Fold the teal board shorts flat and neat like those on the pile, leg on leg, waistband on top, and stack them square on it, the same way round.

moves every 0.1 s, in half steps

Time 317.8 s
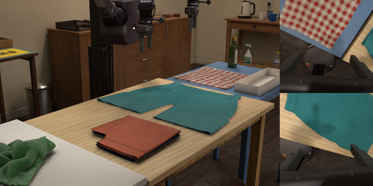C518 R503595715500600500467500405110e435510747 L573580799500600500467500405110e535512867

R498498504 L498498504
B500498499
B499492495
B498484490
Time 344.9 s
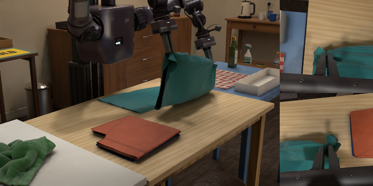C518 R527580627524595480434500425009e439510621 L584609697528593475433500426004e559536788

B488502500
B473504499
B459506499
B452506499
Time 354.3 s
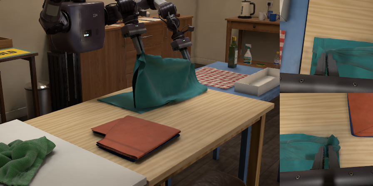C518 R498586652530591473434500425009e402520684 L559613718537587468434500425004e518539812

R470524526494500492500e460522471 L488512513492500491500
R470526526494500492500 L488514513492500491500
R470530526494500492500 L486516514491500489500
R469530529492500491500 L486516514491500489500
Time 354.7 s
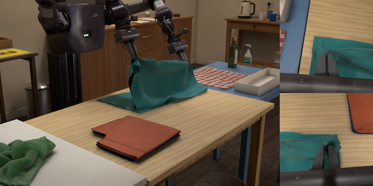C518 R491593658537587468434500425009e392524678 L556617721544581462434500425004e520541819

R469530529492500491500 L486516514489500491500
R469532529492500491500e472526482 L485518513488500489500
R471534527492500491500e473536478 L485518513490500488500
R470536526491500492500 L488518513490500488500
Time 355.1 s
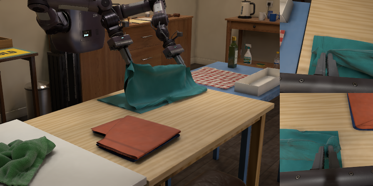C518 R484601664543582462434500425009e384529674 L553621723550574455434500425004e521544825

R470536526491500492500 L488518513490500488500
R472536526491500489500 L488520513490500488500
R472536526491500489500e481532487 L488518513490500488500e505510515
R471538525492500491500e484538485 L489518512488500489500e502510512
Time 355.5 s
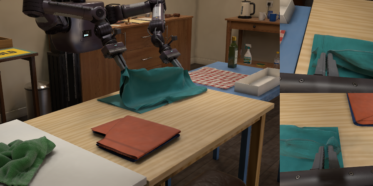C518 R478609670549576457434500425009e379535671 L551625726557565450434500425004e522547829

R473538523492500491500e487536488 L488518510488500489500e505516512
R475536524491500489500e490536488 L489520512490500488500e505524512
R475536524491500489500e490540488 L489518512490500488500e503526513
R477536522492500491500e492536491 L491518511491500489500e503526513
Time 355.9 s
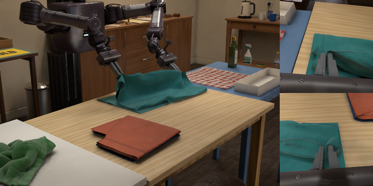C518 R473618674554569452434500425009e376543669 L548630728562556445434500425004e523551833

R476536521493500495500e494536492 L491518511492500491500e503526510
R479536518e492540494 L492516509
R482536518499500498500e496530495 L492516509
R483534517 L494516508
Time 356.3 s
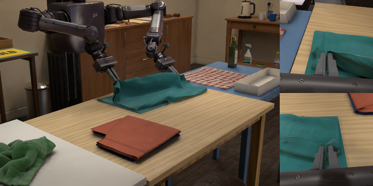C518 R469625678556567451434500425009e374551667 L547633729564553444434500425004e523555835

R482532516e495524497 L494516508e498518504
R483530514e490532498 L494514508e501524507
R488528513 L495512507e501518504
R491526511 L495510504e500512500
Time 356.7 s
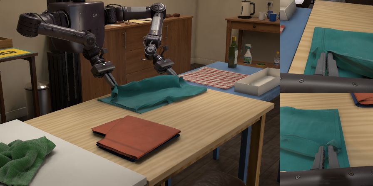C518 R466633681556567451434500425009e373556667 L546637731564553444434500425004e524558836

R489524509 L495512504
R491520508 L497508505
R491518508e493518501 L497506505
R493510504
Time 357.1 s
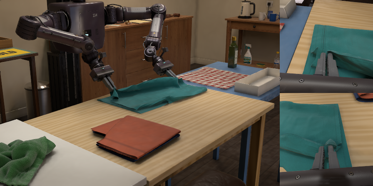C518 R464637682556567451434500425009e372559667 L545639731564553444434500425004e524560836

L498500501
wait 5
L501498502
hold
hold
hold
hold
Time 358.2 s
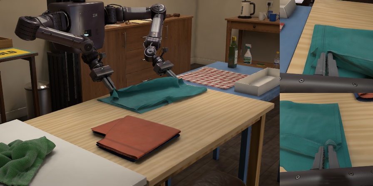C518 R464637682556567451434500425009e371560667 L545639731564553444434500425004e524560836

R505482496 L502490499501500502500
R511466491501500502500 L505482496
R515458487 L507478496503500503500
R517454486500500503500 L507476496504500505500
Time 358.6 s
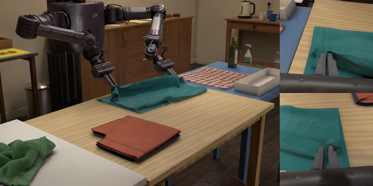C518 R466632680556568451434500425009e372558667 L546636730563555444433500425004e524559837

R520448483501500504500 L510472494504498505500
R523446481 L511470491504500505500e501486489
R526442478503500503500 L512470490504500505500
R529440475e511468504 L514468488504498505500
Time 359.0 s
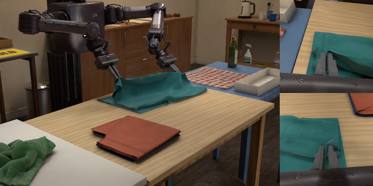C518 R472620675554570453434500425009e374553667 L549630728561558446434500425004e523557836

R532440473503500503500 L514468488504500505500
R535438470503500503500 L515468487505500506500
R538436468503500503500 L517468486506500508500
R541436465503500503500 L518466482506500508500
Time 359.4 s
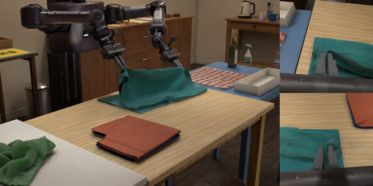C518 R479607669552572454434500425009e377547668 L553624725558563449434500425004e523554833

R544436462504502505500 L520466480506500508500
R546438458504502505500 L521468482506500508500
R549442459503500503500e540472510 L523470481506500508500
R547450457503500503500 L523472481506500508500e496482461
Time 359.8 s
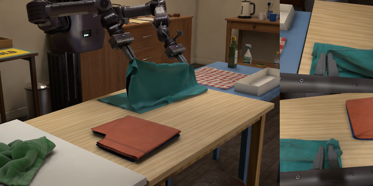C518 R490594659549575456434500425009e385541669 L558617720554569452434500425004e523551827

R547456457503500503500 L523476481506500508500
R547464457503500503500 L523480481506500508500
R550472457503500503500 L523482481506500508500
R549476459503500503500 L523482481505500506500
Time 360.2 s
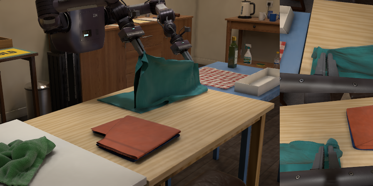C518 R501586649547578459434500425009e395538672 L563613716549575456434500425004e522548820

R547478460503500503500 L523484481505500506500
R544480462 L521486482505500506500
R540484463500500503500 L518490484504500505500
R537488466500500503500 L517492486505500503500
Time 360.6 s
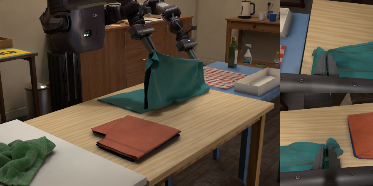C518 R511583640545580460434500425009e407536676 L568610711546579459434500425004e520547812

R533490471501500502500 L515492487
R527494477 L512492490503498503500
R515496487 L507496496
R503496497500500500500
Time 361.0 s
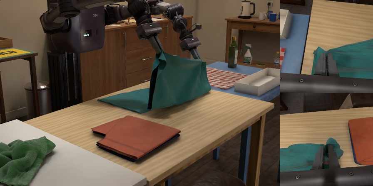C518 R518582635544581461434500425009e416536681 L572609708544581461434500425004e518547807

hold
hold
hold
hold
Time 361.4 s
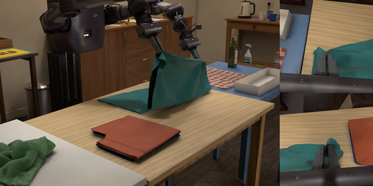C518 R518581635544581461434500425009e416536681 L571609708544581461434500425004e518547807

hold
hold
L497498503
hold
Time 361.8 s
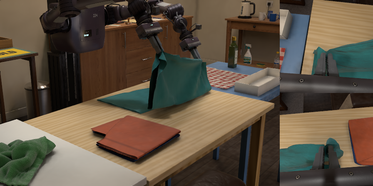C518 R518581635544581461434500425009e416536681 L571609708544581461434500425004e518547807

hold
hold
hold
hold
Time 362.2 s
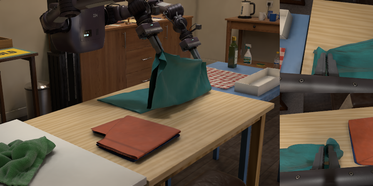C518 R518581635544581461434500425009e416536681 L571609708544581461434500425004e518547807

hold
hold
hold
hold
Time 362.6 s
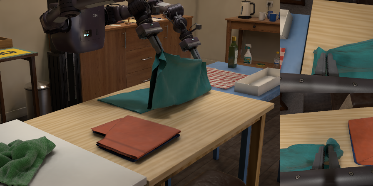C518 R518581635544581461434500425009e416536681 L571609708544581461434500425004e518547807

hold
hold
hold
hold
hold
